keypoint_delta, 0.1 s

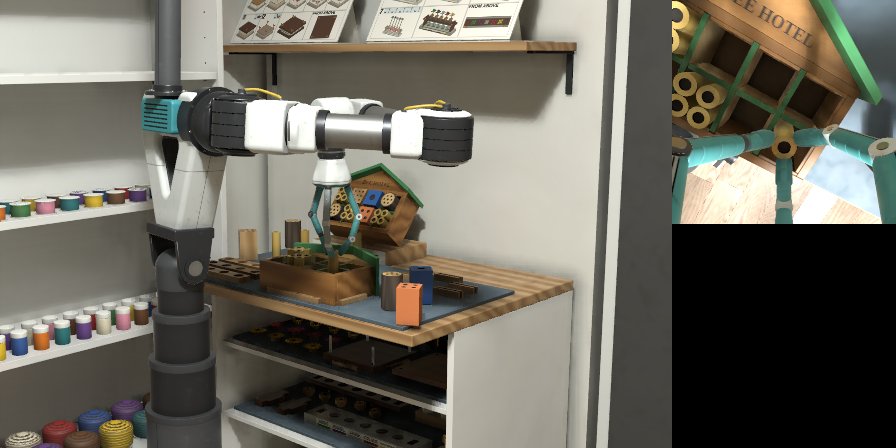R -7 416 1999, 2 100 2, 72 0 -69, 17, tips 0 -15 198, 13 8 199, -12 7 199. Base. Camera 1370, 0 18 98, 100 0 0

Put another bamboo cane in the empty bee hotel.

R499521502512500489491500510t500506498i490494496m509494496 B500500500
